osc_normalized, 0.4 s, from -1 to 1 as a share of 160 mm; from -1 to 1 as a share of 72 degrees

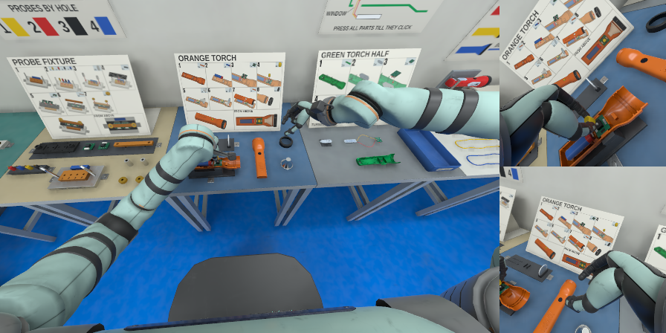R 503 -141 1008, 0 56 -83, 100 0 0, 20, tips 13 16 105, 13 61 105, 5 37 63. L 495 82 890, 1 0 -100, -100 -1 -1, 2, tips 13 -29 104, 13 -49 105, 5 -38 53. Base. Head -4 48. Camera 139 -6 1349, 56 -4 -83, -7 -100 1

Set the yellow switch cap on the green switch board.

[0.014, -0.203, -0.525, 0.160, 0.003, 0.002, 0.57, -0.006, 0.002, 0.001, 0.000, 0.011, 0.000, 0.003, 0.000, 0.000, 0.000, 0.000, 0.000, 0.000, 0.000, 0.000, 1.00, 0.000, 0.000, 0.000, 0.000, 0.000, 0.000, 0.000, 0.000, 0.000, 0.000, 0.000, 0.000, 0.000, 0.000]
